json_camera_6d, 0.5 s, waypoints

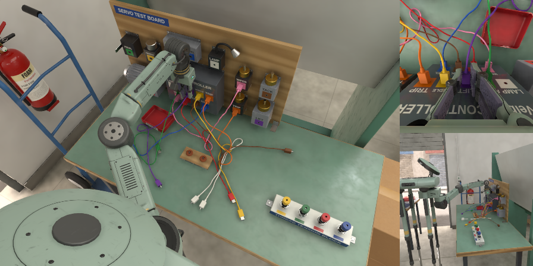R -55 -168 1158, 10 49 86, -90 -33 29, 17. Base. Camera 1008, -6 -56 -83
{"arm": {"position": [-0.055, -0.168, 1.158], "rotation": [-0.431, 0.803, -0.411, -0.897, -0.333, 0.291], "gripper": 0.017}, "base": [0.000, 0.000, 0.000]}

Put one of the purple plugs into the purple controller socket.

{"arm": {"position": [-0.057, -0.167, 1.157], "rotation": [-0.432, 0.799, -0.418, -0.897, -0.333, 0.291], "gripper": 0.032}, "base": [0.000, 0.000, 0.000]}
